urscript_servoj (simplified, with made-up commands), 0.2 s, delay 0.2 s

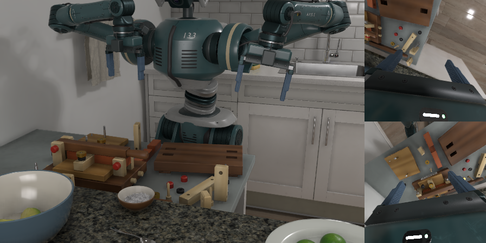R joints 111 25 -84 110 -67 97 -92, 350 -44 284, 0 0 -100, 0 100 0, 110. L joints 14 112 -2 111 120 -86 39, 350 410 282, 10 -14 -99, -34 92 -17, 110. Torso joints 406. Base. Camera 1353 774 543, -81 -49 -31, -52 86 -1
right: servoj([1.9341, 0.4314, -1.4591, 1.9199, -1.1671, 1.6955, -1.6076])
right: rq_move(0)
left: servoj([0.2477, 1.9503, -0.0348, 1.9353, 2.0991, -1.5050, 0.6862])
left: rq_move(0)
set_torso([0.406])
set_base([0.000, 0.000, 0.0000])

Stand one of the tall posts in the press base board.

right: servoj([1.9337, 0.4312, -1.4597, 1.9205, -1.1679, 1.6954, -1.6071])
left: servoj([0.5757, 1.8152, -0.3472, 1.9332, 2.0730, -1.5387, 0.7022])
